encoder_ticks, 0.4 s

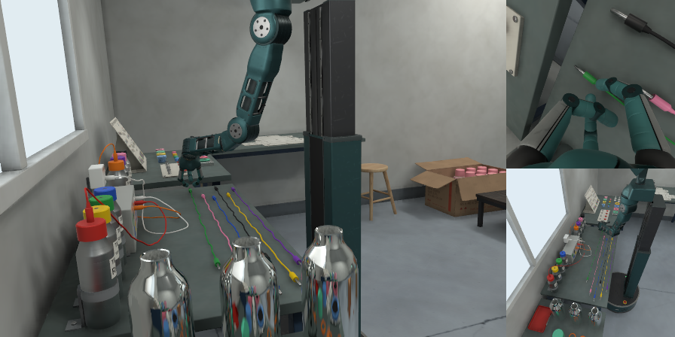R joints 50 16 65 -65 -42 -102, 323 -457 51, -1 -45 -89, 2 89 -45, 27, tips 0 30 107, 16 9 152, -15 9 153. Torso joints 763. Base. Camera 497 1277 447, -25 -95 -20, -96 26 -5
2612,2229,2790,1304,1566,883,27,0,30,107,16,9,152,-15,9,153,763,0,0,2048

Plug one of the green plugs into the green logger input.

2625,2289,2636,1201,1596,1021,27,0,30,107,17,10,152,-16,9,153,763,0,0,2048
